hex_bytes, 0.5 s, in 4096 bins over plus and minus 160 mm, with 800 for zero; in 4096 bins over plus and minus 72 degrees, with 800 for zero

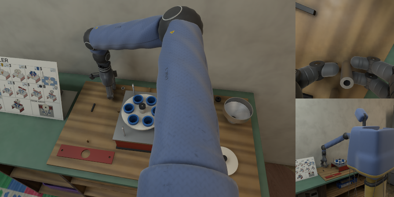R -233 883 728, 0 100 0, -13 0 99, 19, tips 0 -22 158, 15 20 159, -15 20 159. Camera 907, -3 79 61, 100 4 0

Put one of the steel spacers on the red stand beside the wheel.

803800800800800800EDE80082B8188007DA80D8007E0811
